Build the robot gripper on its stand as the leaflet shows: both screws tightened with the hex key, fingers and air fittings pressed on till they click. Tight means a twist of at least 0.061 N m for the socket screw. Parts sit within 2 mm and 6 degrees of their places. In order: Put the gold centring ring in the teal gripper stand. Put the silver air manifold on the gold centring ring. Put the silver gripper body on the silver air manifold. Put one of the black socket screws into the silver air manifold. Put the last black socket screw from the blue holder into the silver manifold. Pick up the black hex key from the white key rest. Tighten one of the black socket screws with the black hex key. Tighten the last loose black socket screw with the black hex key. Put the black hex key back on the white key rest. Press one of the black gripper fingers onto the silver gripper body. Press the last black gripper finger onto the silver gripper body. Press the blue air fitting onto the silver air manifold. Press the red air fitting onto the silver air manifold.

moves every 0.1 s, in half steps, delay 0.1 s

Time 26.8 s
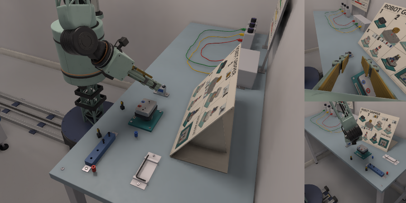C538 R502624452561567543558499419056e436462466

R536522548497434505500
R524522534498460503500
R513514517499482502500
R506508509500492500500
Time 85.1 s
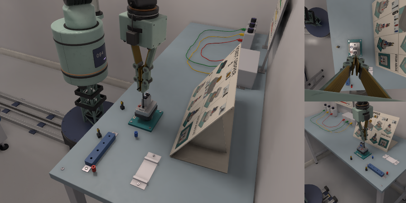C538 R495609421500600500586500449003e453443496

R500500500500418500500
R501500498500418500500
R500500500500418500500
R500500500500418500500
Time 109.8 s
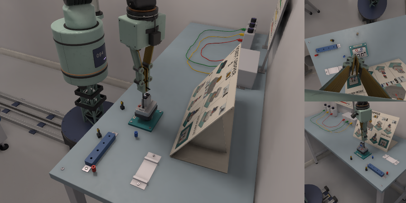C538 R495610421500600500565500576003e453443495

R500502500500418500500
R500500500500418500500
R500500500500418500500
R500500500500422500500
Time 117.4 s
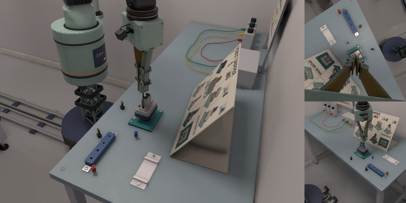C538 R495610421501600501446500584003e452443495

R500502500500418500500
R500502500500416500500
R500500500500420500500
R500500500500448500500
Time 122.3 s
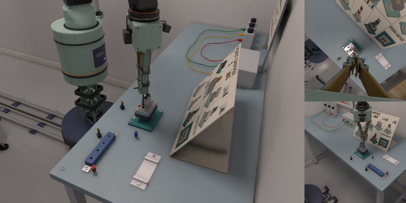C538 R495611421499600500520500402003e454444495

R498502499500564500500
R500502500498564499500
R500502500497564501500
R500502500497558501500
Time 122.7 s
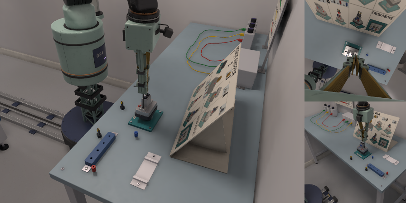C538 R495611421499600501473501404003e454444494

R500502500498536499500
hold
hold
R500500500499492502500
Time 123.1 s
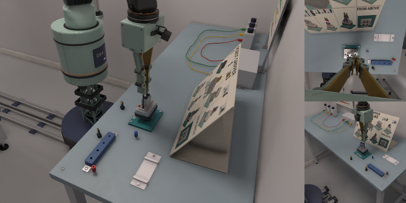C538 R495611421500600501449501414003e453444494

R500498500499484502500
R500486500499488502500
R499470502498494499500
R499450502498486499500
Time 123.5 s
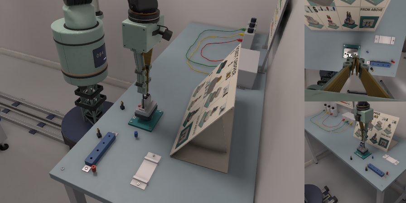C538 R495611421499600501456500410003e454444494

R501438503500470500500
R502442504502446501500
R501452506500428500500
R502476508500418500500
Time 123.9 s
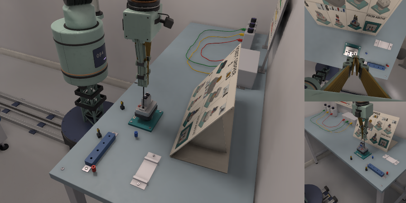C538 R495602422499600500477500403003e451440499

R503484507502416501500
R502484508502416501500
R502488508502418501500
R502490508500418500500
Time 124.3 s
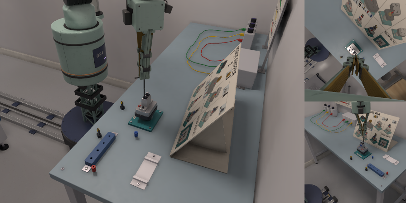C538 R495597424499600499537500407003e450437502

R502490508500418500500
R502488508500416500500
R502490508502416501500
R502492508502416501500
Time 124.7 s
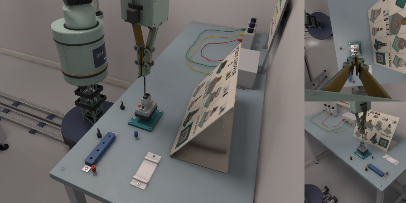C538 R496595425500600499584499445003e449436505

R503494507500418500500
R502492508500418500500
R502494508500416500500
R502496508500416500500
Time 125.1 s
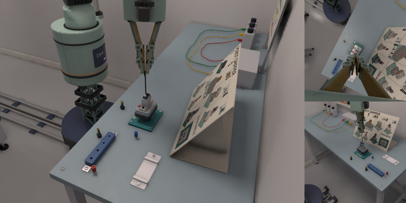C538 R496593427500600499600500504003e449434506

R503496507500418500500
R503494507500418500500
R502496508500418500500
R502498508500416500500
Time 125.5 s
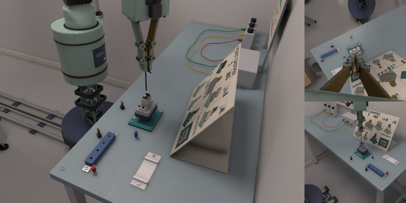C538 R497592428501600499579500561003e449434508

R503498507500416500500
R503500507500416500500
R502500508500418500500
R502502508500418500500
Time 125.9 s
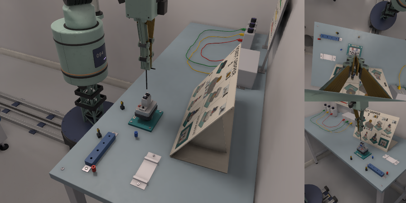C538 R497592430501600499529500596003e448433509

R502502508500416500500
R502506508500416500500
R502508508500418500500
R502510508500416500500
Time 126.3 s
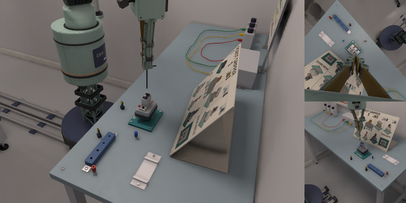C538 R498593432501600500468500595003e449433509

R502512508500416500500
R503514507500416500500
R503518507500418500500
R503526507500418500500
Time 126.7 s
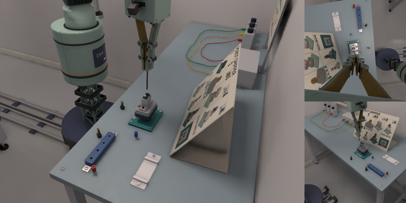C538 R498595434501600501419500558003e450434509

R502540508500416500500
R502548508500428500500
R502544504498456499500
R501528503498480499500
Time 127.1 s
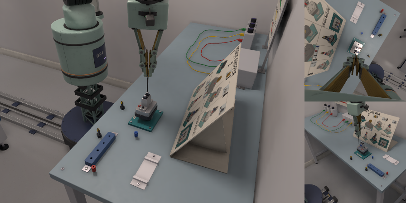C538 R499603435500600501400500504003e453437505

R500516500
hold
R500502500500500500500
hold
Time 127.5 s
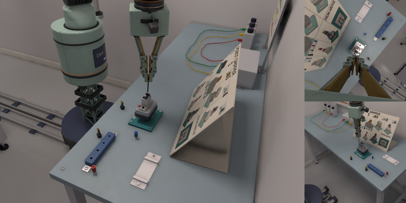C538 R499607435500600501400500495003e454438504

R500500500500498500500
hold
hold
R504506498504500500500
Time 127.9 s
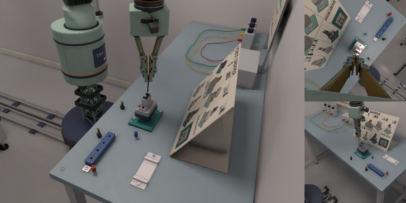C538 R499607435500600501400500494003e454438504

R509510494509500501500
R507512493
R503514495504500500500
hold
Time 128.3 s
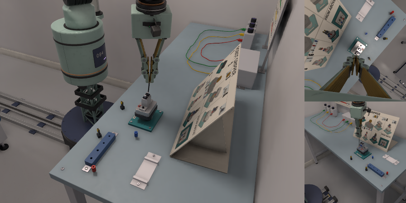C538 R500607434500600505400500494003e455440501

hold
hold
R499520502
R501526503
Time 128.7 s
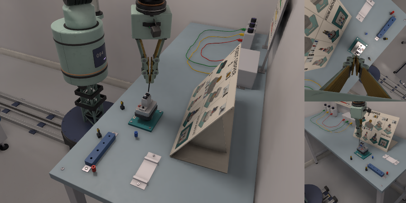C538 R500608434500600505400500494003e455441500

R501530503
R499530502
hold
hold
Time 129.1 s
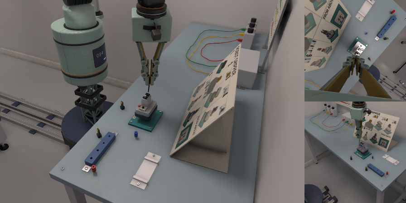C538 R500610434499600505400499494004e456442499

hold
R501514503501534498500
R501514503501570498500
R499514502501588498500
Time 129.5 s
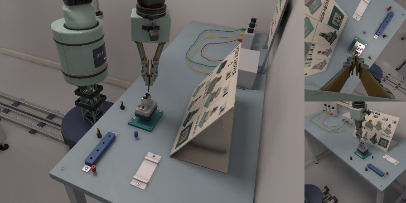C538 R500610434500600505400499510003e456442499

R499514502501588498500
R499514502501588498500
R501514503501588498500
R501514503501588498500
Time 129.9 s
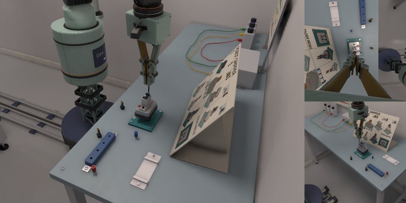C538 R500610434503600504426499567003e455441500

R502514501501586498500
R500514500498584499500
R500514500498582499500
R500514500498580499500
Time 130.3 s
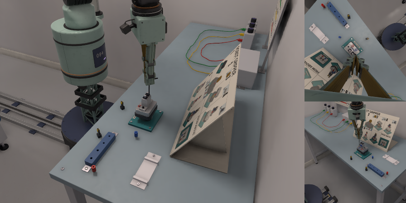C538 R500610434504600502479499598003e454440501

R500514500501578498500
R500514500500578500500
R501514498498578499500
R501512498498578499500
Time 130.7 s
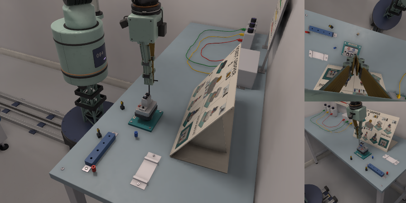C538 R500611434505600499535499594003e454439502

R501512498498578499500
R500512500499576502500
R500512500499576502500
R500512500499576502500
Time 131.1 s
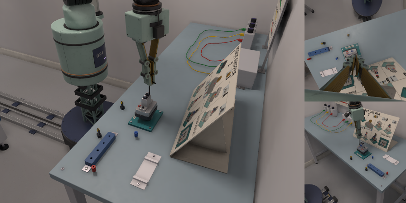C538 R500611434504600497579499561003e454438503

R500512500497578501500
R500512500497578501500
R498512499500576500500
R498512499500576500500
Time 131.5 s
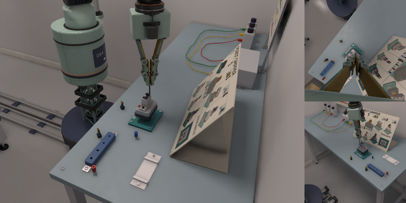C538 R500611435501600494600499509003e455438504

R498512499500578500500
R500512500499578502500
R500512500500578500500
R500512500500580500500
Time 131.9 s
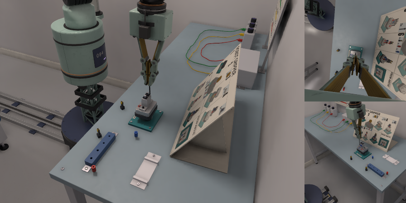C538 R500611434498600495589499455003e457439504

R500512500500582500500
R501512498500582500500
R501512498500584500500
R500512500500586500500
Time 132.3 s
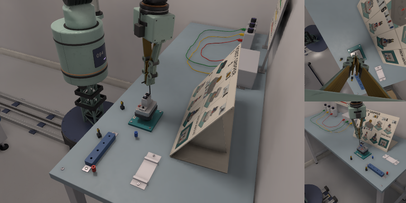C538 R500611434495600497549500413003e458440503

R501512498498588499500
R501512498498588499500
R499512497498588499500
R499512497498590499500
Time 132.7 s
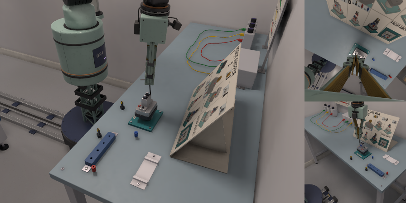C538 R500611434495600501488500401003e459441501

R499512497499586502500
R499512497499564502500
R499510497497538501500
R498504499496512500500
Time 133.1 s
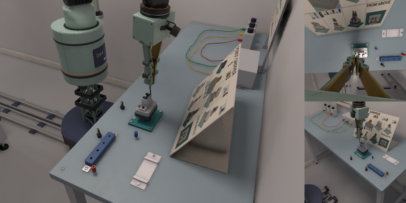C538 R500611434495600504439501421003e458442500

R498498499497488501500
R499498497497454501500
R499498497499426502500
R499500497499414502500
